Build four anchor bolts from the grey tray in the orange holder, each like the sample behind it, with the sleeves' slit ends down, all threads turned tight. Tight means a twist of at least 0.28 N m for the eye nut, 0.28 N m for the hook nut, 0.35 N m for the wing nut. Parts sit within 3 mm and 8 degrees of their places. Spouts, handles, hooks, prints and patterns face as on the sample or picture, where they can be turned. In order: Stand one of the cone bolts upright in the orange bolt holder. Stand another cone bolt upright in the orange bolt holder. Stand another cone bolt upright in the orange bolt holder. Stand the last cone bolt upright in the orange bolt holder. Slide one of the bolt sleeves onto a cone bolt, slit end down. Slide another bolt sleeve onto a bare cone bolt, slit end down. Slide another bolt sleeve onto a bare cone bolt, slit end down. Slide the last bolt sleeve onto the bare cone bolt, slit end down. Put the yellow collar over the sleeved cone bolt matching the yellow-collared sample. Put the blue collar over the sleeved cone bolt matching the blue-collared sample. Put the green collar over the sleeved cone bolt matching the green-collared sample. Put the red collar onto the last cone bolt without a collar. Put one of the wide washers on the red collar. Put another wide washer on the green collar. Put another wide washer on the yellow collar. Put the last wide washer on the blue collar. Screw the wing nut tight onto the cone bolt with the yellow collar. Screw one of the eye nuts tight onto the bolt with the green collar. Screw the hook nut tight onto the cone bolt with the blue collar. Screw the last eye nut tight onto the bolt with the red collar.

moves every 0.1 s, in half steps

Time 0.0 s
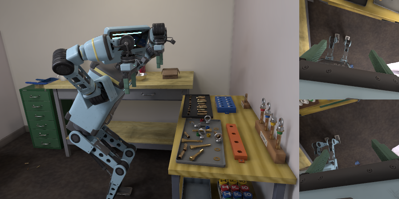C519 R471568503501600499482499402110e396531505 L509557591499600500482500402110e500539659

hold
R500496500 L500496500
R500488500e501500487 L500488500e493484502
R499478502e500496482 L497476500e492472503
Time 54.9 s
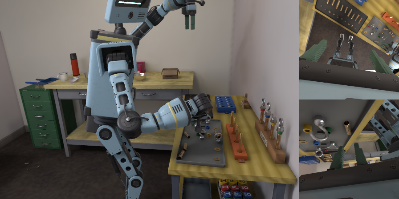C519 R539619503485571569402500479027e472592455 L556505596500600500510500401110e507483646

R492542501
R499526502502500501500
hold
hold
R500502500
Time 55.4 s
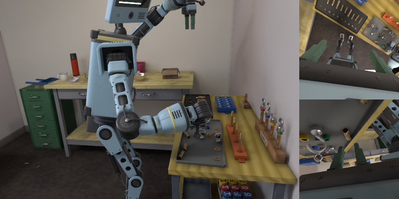C519 R538623503485570570402500479027e470593455 L556505596500600500510500401110e507483646

R500512500
R500524500
R500536500
R500540500
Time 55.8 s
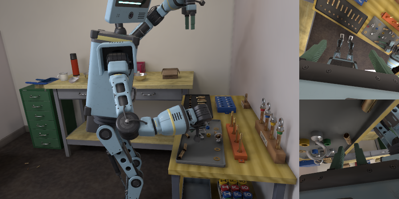C519 R538628503485570570402500479027e470594456 L556505596500600500510500401110e507483646

R500536500
R500526500
hold
R499504502
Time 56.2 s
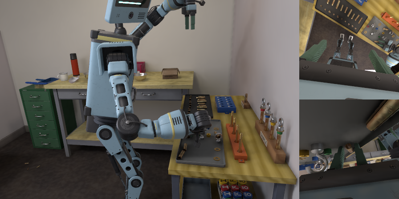C519 R538634503485570570402500479027e470596458 L556505596500600500510500401110e507483646

hold
R500500500500502500500
hold
R500500500500500500492
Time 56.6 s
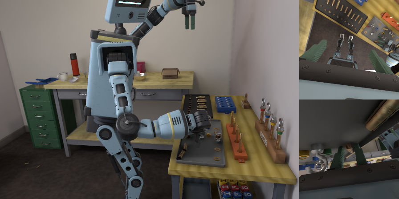C519 R538634503485570570402500480027e469596458 L556505596500600500510500401110e507483646

hold
R500500500500500500492
hold
R500500500500500500494
hold
R500500500500500500494
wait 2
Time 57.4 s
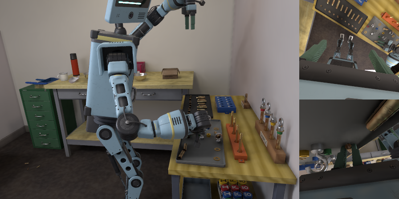C519 R538634503485570570402500479014e469596458 L556505596500600500510500401110e507483646

R500480500
R503458500498498499500
R513434498495492490500
R524422497489482479500
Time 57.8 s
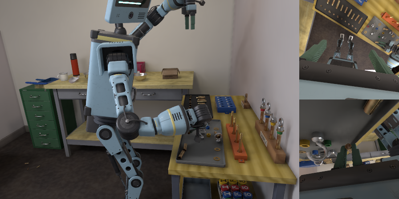C519 R539626503486572568403502477014e471593456 L556505596500600500510500401110e507483646

R539432495481470467500
R553452491476462458500
R559468491474460453500
R562472490474458451500
